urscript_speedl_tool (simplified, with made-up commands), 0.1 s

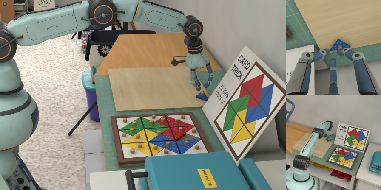R 246 766 1753, 21 98 4, 55 -16 82, 23, tips 0 -20 146, 17 10 146, -17 9 146. Base. Camera 842, 1 42 91, 100 -2 0

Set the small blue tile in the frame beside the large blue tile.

speedl(in_tool([0.007, 0.064, 0.028, -0.04, -0.02, 0.01]), a=5)
rq_move(214)
set_thumb([0.000, 0.000, 0.000])
set_index([0.000, 0.000, 0.000])
set_middle([0.000, 0.000, 0.000])
set_base([0.000, 0.000, 0.00])
